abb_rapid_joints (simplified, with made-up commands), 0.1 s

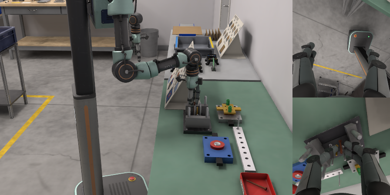R joints -8 12 109 13 -96 -47, 388 -282 99, 8 2 -100, 63 78 7, 15, tips 0 -17 146, 12 15 147, -12 15 146. L joints -43 72 130 49 -68 131, 254 370 155, 0 0 -100, 0 -100 0, 126, tips 0 75 145, 12 -74 147, -12 -74 147. Torso joints 919. Base. Camera -177 -1666 783, 21 89 -40, 97 -24 -2
T_ROB_R: MoveAbsJ [-8.5,11.9,109.5,13.0,-95.9,-46.7], v10, fine, tool0;
T_ROB_R: g_MoveTo 15.1;
T_ROB_R: Set_thumb [0.0,-16.8,145.7];
T_ROB_R: Set_index [11.5,15.4,146.7];
T_ROB_R: Set_middle [-11.5,15.4,146.3];
T_ROB_L: MoveAbsJ [-42.8,71.7,130.4,48.6,-68.4,131.3], v10, fine, tool0;
T_ROB_L: g_MoveTo 126.1;
T_ROB_L: Set_thumb [0.0,75.1,145.4];
T_ROB_L: Set_index [11.5,-74.1,146.5];
T_ROB_L: Set_middle [-11.5,-74.1,146.5];
Set_torso [918.9];
Set_base [0.0,0.0,0.0];

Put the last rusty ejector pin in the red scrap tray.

T_ROB_R: MoveAbsJ [-8.4,11.9,109.2,12.9,-95.6,-46.8], v20, fine, tool0;
T_ROB_R: g_MoveTo 15.2;
T_ROB_R: Set_thumb [0.0,-16.9,145.7];
T_ROB_R: Set_index [11.5,15.2,146.9];
T_ROB_R: Set_middle [-11.5,15.5,146.3];
Set_base [0.0,0.1,0.0];
